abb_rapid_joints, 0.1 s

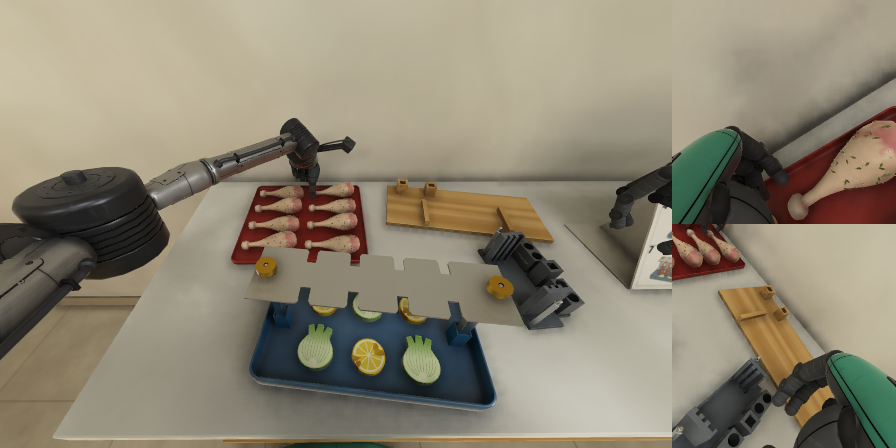R joints 88 113 -63 122 108 -65 -8, 386 -416 210, -1 0 -100, 94 33 -1, 35, tips 15 22 124, 23 72 125, 6 71 125, -10 40 66, -21 39 60. L joints 92 11 -89 48 56 -59 53, 730 68 35, 0 0 -100, -100 -10 0, 23, tips 15 -20 124, 15 -73 125, 6 -43 74, -10 -40 66, -22 -39 60. Torso joints 210. Base. Head 0 34. Camera 160 0 442, 72 0 -69, 0 -100 0
T_ROB_R: MoveAbsJ [88.4,112.6,-63.4,121.9,107.7,-65.1,-8.3], vmax, fine, tool0;
T_ROB_R: g_MoveTo 34.6;
T_ROB_R: Set_thumb [14.9,21.9,124.1];
T_ROB_R: Set_index [23.5,71.6,125.3];
T_ROB_R: Set_middle [6.1,71.4,125.2];
T_ROB_R: Set_ring [-9.8,40.3,66.1];
T_ROB_R: Set_little [-21.1,39.0,59.7];
T_ROB_L: MoveAbsJ [91.8,11.0,-89.5,48.2,56.3,-58.6,52.6], vmax, fine, tool0;
T_ROB_L: g_MoveTo 23.0;
T_ROB_L: Set_thumb [15.1,-20.2,124.3];
T_ROB_L: Set_index [15.2,-73.0,125.2];
T_ROB_L: Set_middle [6.1,-43.4,74.2];
T_ROB_L: Set_ring [-9.9,-40.2,66.2];
T_ROB_L: Set_little [-21.6,-38.8,59.7];
Set_torso [209.7];
Set_base [0.0,0.0,0.0];
Set_head [0.1,34.5];

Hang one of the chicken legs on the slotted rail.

T_ROB_R: g_MoveTo 34.7;
T_ROB_R: Set_thumb [14.9,21.1,124.2];
T_ROB_R: Set_middle [6.2,71.8,125.2];
T_ROB_R: Set_ring [-9.9,40.0,65.6];
T_ROB_R: Set_little [-20.9,38.9,59.7];
T_ROB_L: MoveAbsJ [90.4,10.5,-89.7,47.3,55.4,-57.4,53.0], vmax, fine, tool0;
T_ROB_L: g_MoveTo 23.2;
T_ROB_L: Set_thumb [14.9,-20.0,124.6];
T_ROB_L: Set_index [14.4,-73.3,125.4];
T_ROB_L: Set_middle [6.1,-43.3,74.8];
T_ROB_L: Set_ring [-9.9,-39.6,66.3];
T_ROB_L: Set_little [-21.4,-38.9,59.7];
Set_base [0.2,0.0,0.0];
Set_head [0.0,34.4];
